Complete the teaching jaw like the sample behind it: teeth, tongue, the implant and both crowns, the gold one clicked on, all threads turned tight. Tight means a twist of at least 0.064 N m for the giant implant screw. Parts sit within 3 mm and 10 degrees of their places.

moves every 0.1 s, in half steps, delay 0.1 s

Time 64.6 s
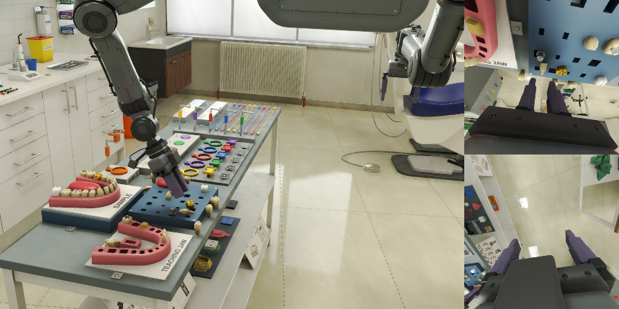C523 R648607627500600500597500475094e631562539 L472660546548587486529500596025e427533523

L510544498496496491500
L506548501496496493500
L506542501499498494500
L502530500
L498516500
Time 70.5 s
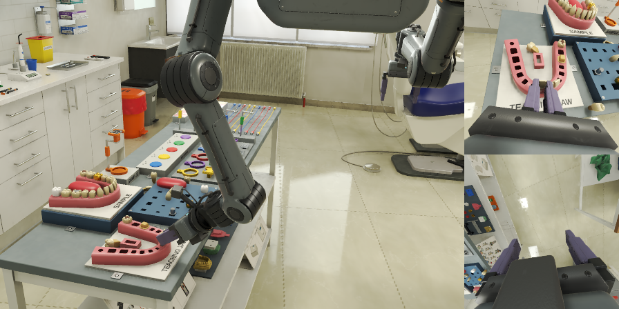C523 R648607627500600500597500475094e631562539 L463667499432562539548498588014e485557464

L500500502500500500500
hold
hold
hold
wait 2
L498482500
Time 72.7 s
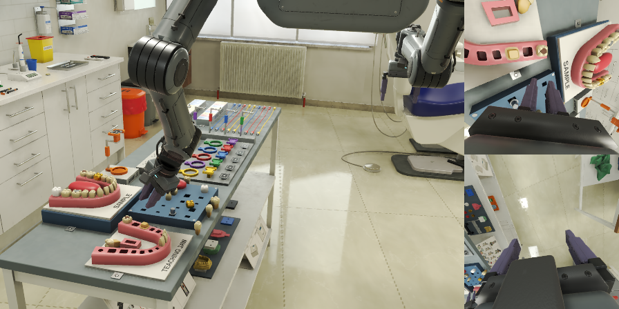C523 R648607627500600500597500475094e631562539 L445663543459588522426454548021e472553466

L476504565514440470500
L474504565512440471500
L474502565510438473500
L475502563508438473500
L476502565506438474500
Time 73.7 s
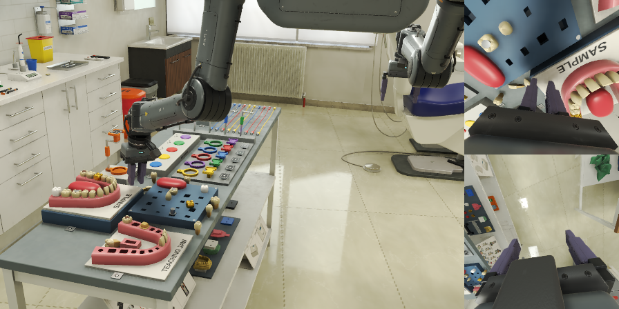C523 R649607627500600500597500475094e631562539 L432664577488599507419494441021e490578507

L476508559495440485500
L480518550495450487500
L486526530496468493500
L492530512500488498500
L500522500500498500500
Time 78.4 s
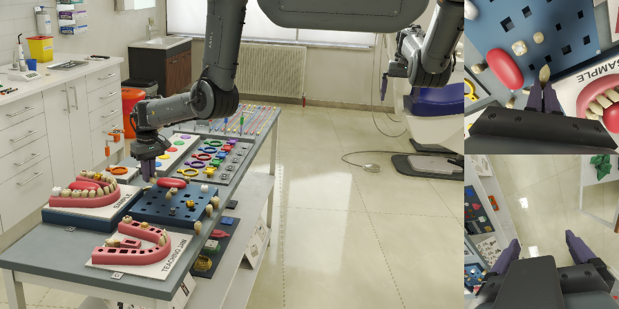C523 R649607627500600500597500475094e631562539 L443666579500600500419500441008e495579513

hold
L500500500500500498500
hold
hold
hold
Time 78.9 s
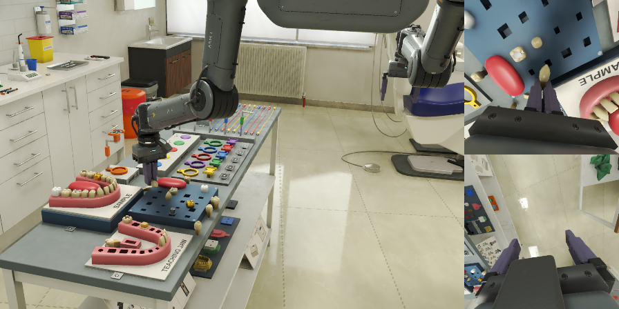C523 R648607627500600500597500475094e631562539 L444667579500600500418500443008e494579513

L500512500
L500524500
L500526500
L500524500
L500520502
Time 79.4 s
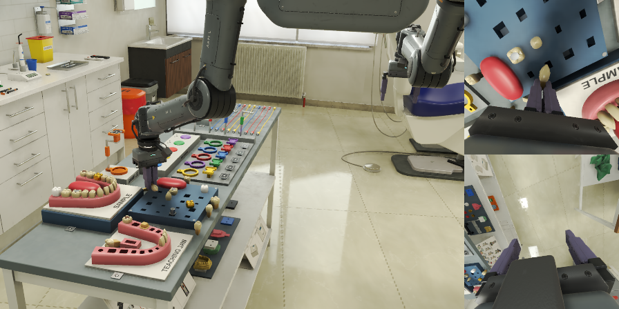C523 R649607627500600500597500475094e631562539 L444671579501600500418500443008e493579514

L500514500
L500508500
hold
hold
hold
L500500500500500500511
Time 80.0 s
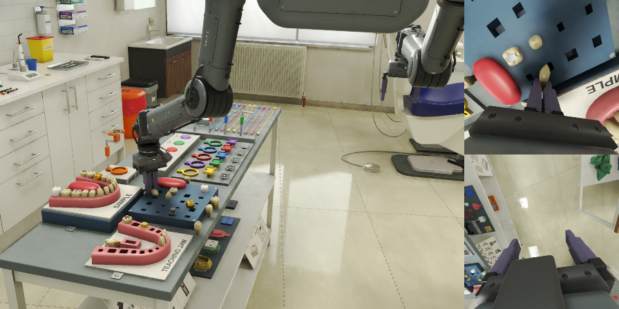C523 R649607627500600500597500475094e631562539 L444674579501600500418500443008e491579515

hold
hold
hold
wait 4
L500482498500500502500
L499466496503500503500
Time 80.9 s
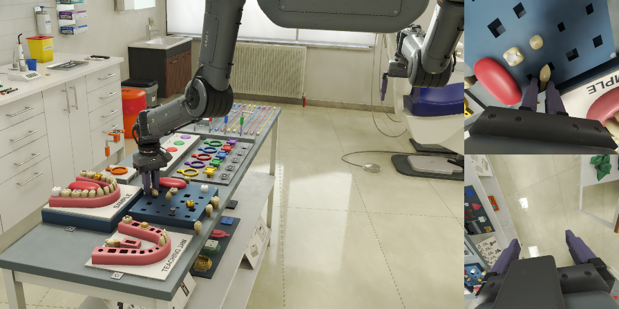C523 R649607627500600500597500475094e631562539 L444674579501600500418500443019e491579515

L500476498e500498482
L500494500e477494487
Le467494491
L500498500502500502510e470494484
L504484491517500511500e490490437
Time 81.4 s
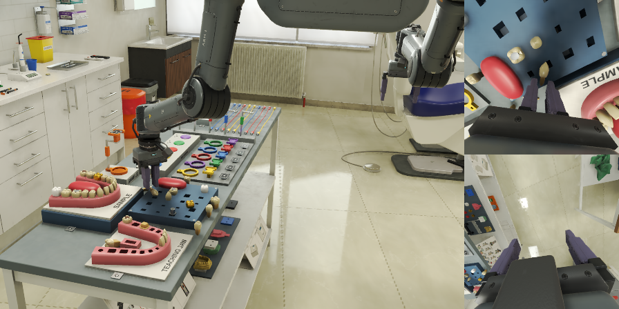C523 R648607627500600500597500475094e631562539 L444670579499600501418500443019e489578511

L513466483534502523500e509478385
L521464475544502529500
L519464477548502530500
L514470482539502526500
L509478488527500519500
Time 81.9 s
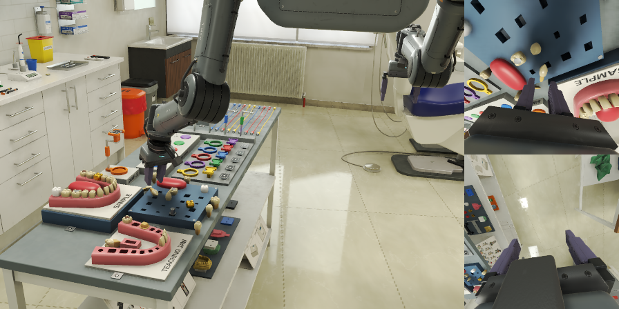C523 R649607627500600500597500475094e631562539 L447662575480593530417500444029e491571484

L503488495515500511500
hold
hold
hold
hold
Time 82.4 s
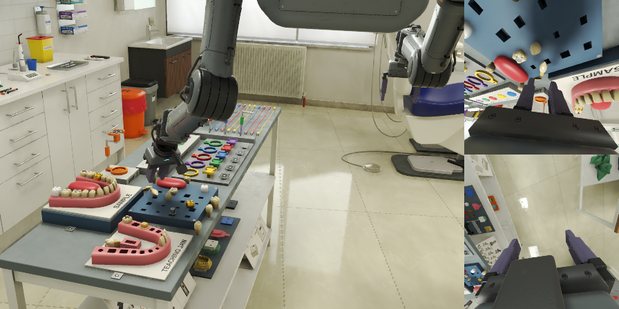C523 R649607627500600500597500475094e631562539 L448659573472586542417500444029e494568477

L498516502505500505500
L497532505512498508500
L497544507516498509500
L495546507517498511500
L497540503510498508500
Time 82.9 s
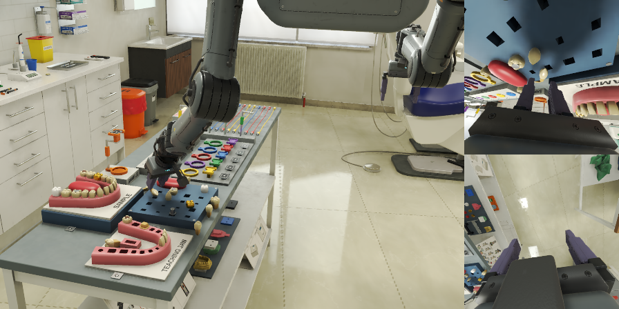C523 R648607627500600500597500475094e631562539 L447668574465579550418500443029e496570480

L500530500
L498516500
hold
hold
L500500500500500500496
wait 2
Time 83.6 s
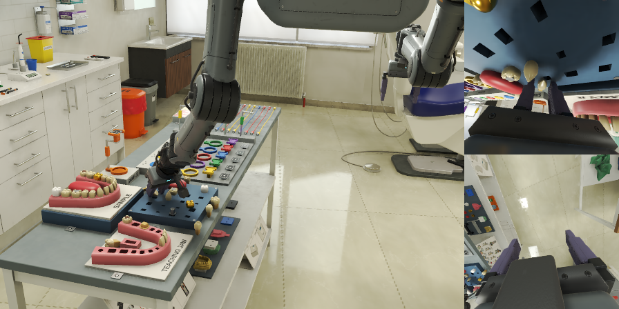C523 R649607627500600500597500475094e631562539 L447672574464578551418500443029e496571483

hold
L500500500500500500496
hold
L500500500500500500496
hold
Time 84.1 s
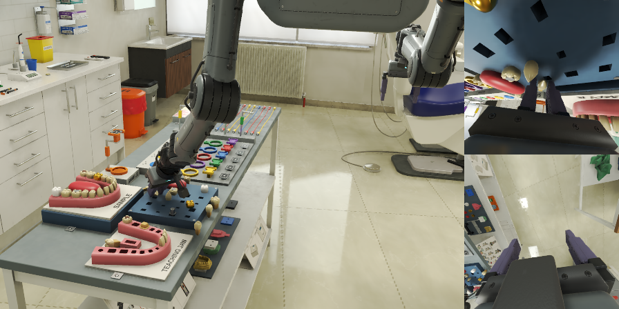C523 R649607627500600500597500475094e631562539 L447672574464578551418500443018e496571483

L500500500500500500496
hold
L500500500500500500496
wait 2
L502482498500502502500
L503466493499506504500
L502468475493520514500
L503478460487536525500
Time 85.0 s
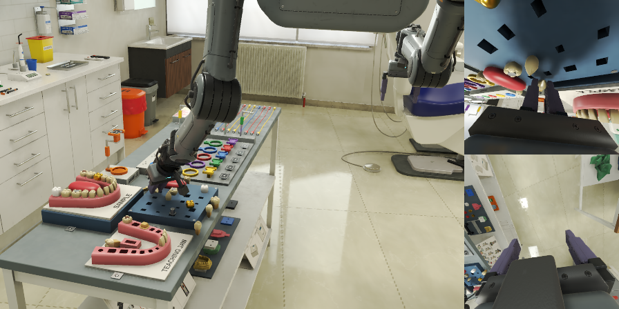C523 R649607627500600500597500475094e631562539 L448667573464578552416497446017e495568478

L505486448483546533500
L506492445481548535500
L506494445484550537500
L508496443484550537500
L507496441482550537500
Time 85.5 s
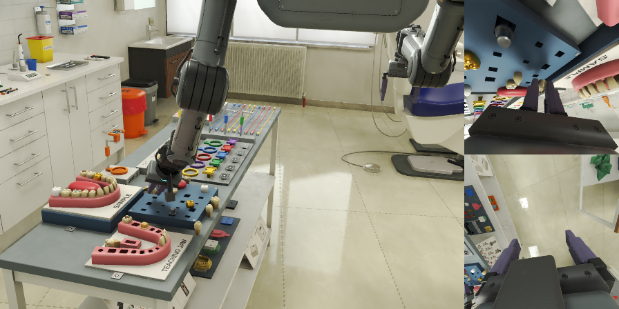C523 R649607627500600500597500475094e631562539 L449664559463574556408463490017e487559466

L508496443482548539500
L506494445482548539500
L506494445480546539500
L506494443481546541500
L508496443483546541500
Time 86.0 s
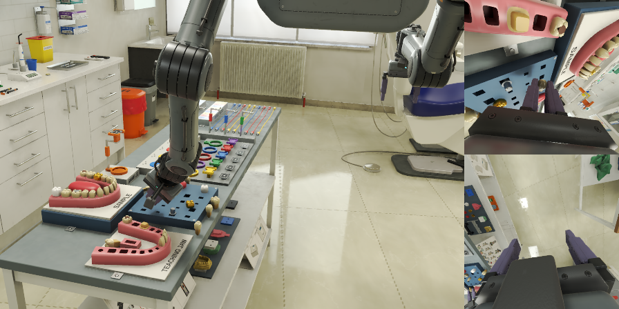C523 R648607627500600500597500475094e631562539 L451663543463571560434434537017e480550459

L506496443483546541500
L506496443481546541500
L508496443481546541500
L508494445483544543500
L506494445483544543500
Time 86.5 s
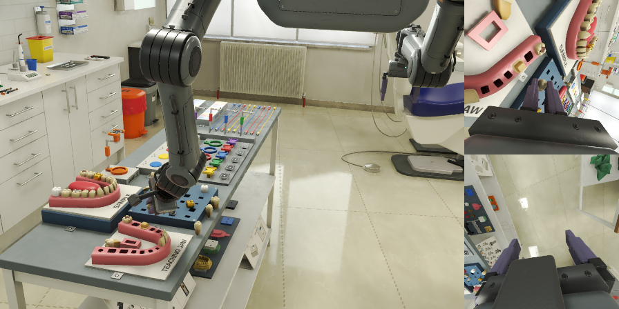C523 R648607627500600500597500475094e631562539 L453662529463568564480427566017e476545456

L506496443481544543500
L506496443482542545500
L508496443482542545500
L508496443482540545500
L506494443482540547500
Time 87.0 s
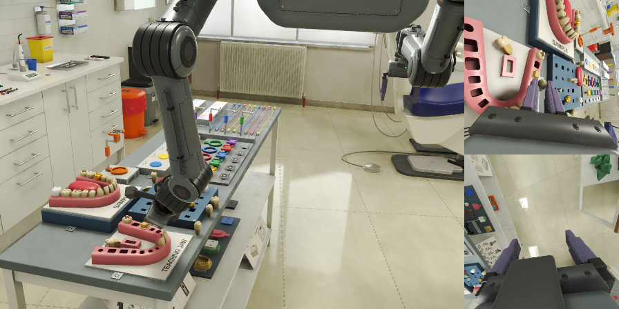C523 R649607627500600500597500475094e631562539 L455660512463563568543447573017e474542454

L508494443482540547500
L508496445482540545500
L506496447482538545500
L505496452483534541500
L504496464489524531500
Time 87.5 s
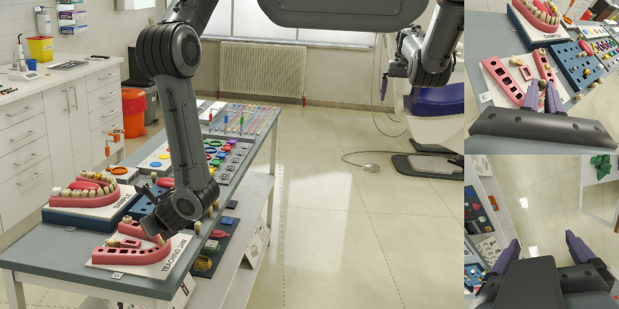C523 R649607627500600500597500475094e631562539 L456659496463558572583487554017e477543454

L503498477494514520500
L502500489496508509500
hold
hold
hold
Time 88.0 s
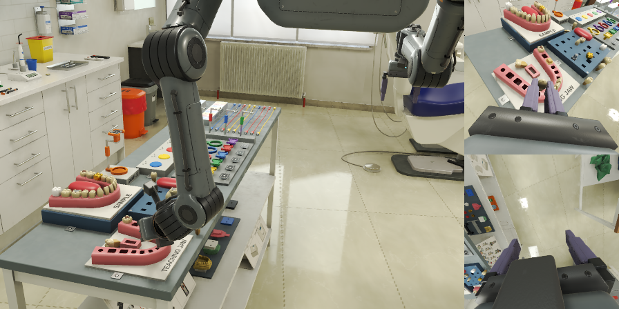C523 R649607627500600500597500475094e631562539 L457658492463557573589500545017e478544454

hold
hold
L500518502
L500534502498500498500
L503534503496498499500
L500526500
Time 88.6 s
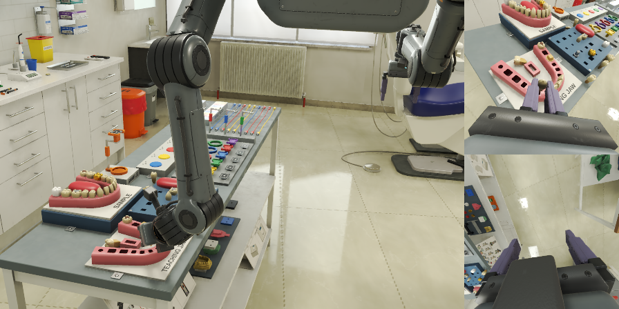C523 R649607627500600500597500475094e631562539 L457664492463558572589500546017e481549457

L500522500
L500520500
L500520500
L500518500
L502512502
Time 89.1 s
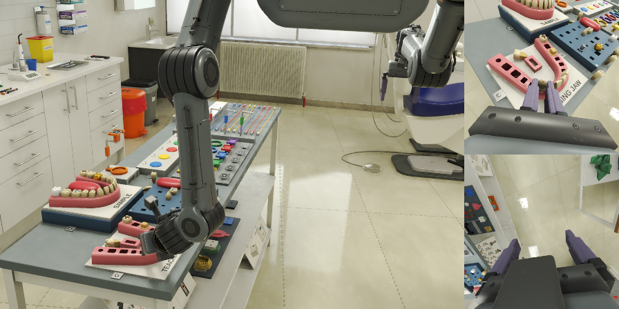C523 R648607627500600500597500475094e631562539 L457669492462559572589501546017e485554461

hold
hold
hold
L502500500500502498510
L502500500500502498507
hold
